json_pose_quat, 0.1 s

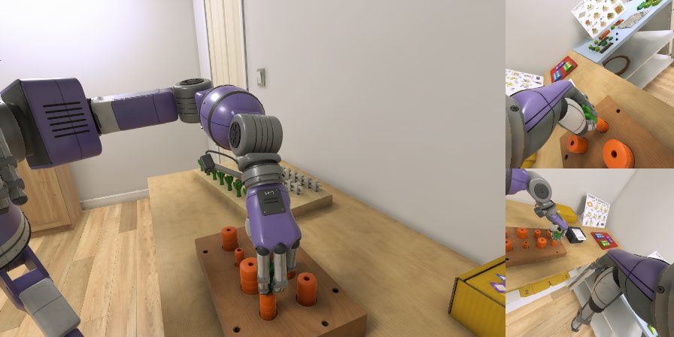R 355 16 282, 0 0 -100, 100 0 0, 96, tips 15 -12 123, 21 106 124, 4 106 125, -13 107 122. L 610 213 106, 0 0 -100, -71 70 0, 2, tips 14 -37 124, 24 -55 125, 6 -52 124, -11 -43 56. Base. Camera 781 -59 391, -53 78 -32, 84 55 -5
{"right": {"position": [0.355, 0.016, 0.282], "rotation": [0.001, 0.707, 0.707, 0.000], "gripper": 0.096, "thumb": [0.015, -0.012, 0.123], "index": [0.021, 0.106, 0.124], "middle": [0.004, 0.106, 0.125], "ring": [-0.013, 0.107, 0.122]}, "left": {"position": [0.610, 0.213, 0.106], "rotation": [0.001, -0.386, 0.923, 0.000], "gripper": 0.002, "thumb": [0.014, -0.037, 0.124], "index": [0.024, -0.055, 0.125], "middle": [0.006, -0.052, 0.124], "ring": [-0.011, -0.043, 0.056]}, "base": [0.000, 0.000, 0.000]}

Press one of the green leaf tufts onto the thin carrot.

{"left": {"position": [0.608, 0.213, 0.098], "rotation": [0.001, -0.386, 0.923, 0.001], "gripper": 0.000, "thumb": [0.016, -0.047, 0.120], "index": [0.023, -0.049, 0.123], "middle": [0.006, -0.049, 0.122]}}
